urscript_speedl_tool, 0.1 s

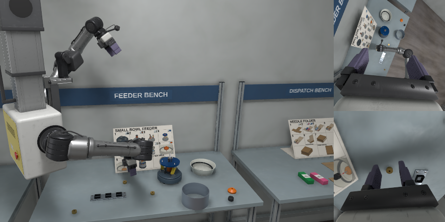R -203 843 1458, 11 99 3, 40 -2 -92, 44. L -282 118 1484, 59 80 9, 41 -20 -89, 94. Base. Camera 922, 0 29 96, 100 -2 0

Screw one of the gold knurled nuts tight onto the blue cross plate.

speedl(in_tool([-0.122, -0.023, 0.069, 0.05, -0.27, -0.11]), a=5) # right
rq_move(135) # right
speedl(in_tool([0.000, 0.000, 0.000, 0.00, 0.00, 0.00]), a=5) # left
rq_move(0) # left
set_base([0.000, 0.000, 0.00])
